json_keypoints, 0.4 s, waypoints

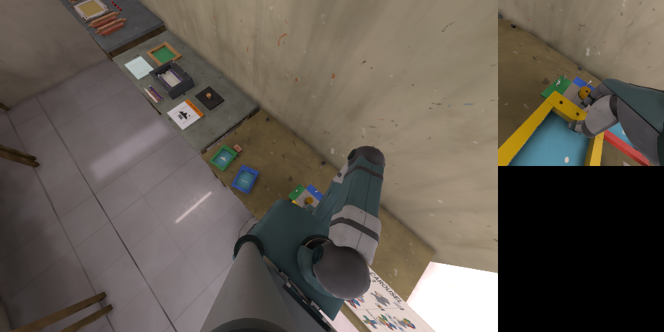R 245 64 967, 1 22 -98, 100 -9 -1, 13, tips 15 28 124, 15 66 125, 7 45 63. Base. Camera -18 210 1901, 27 24 -93, 66 -75 0
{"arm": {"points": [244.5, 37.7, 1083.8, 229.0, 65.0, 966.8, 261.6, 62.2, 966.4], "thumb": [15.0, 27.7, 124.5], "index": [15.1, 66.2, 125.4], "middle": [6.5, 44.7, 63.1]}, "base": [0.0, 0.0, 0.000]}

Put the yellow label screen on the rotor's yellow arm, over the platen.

{"arm": {"points": [246.3, 37.8, 1075.2, 234.6, 63.7, 958.2, 254.5, 62.0, 957.5], "thumb": [18.2, 55.4, 114.4], "index": [19.6, 38.7, 114.6]}}
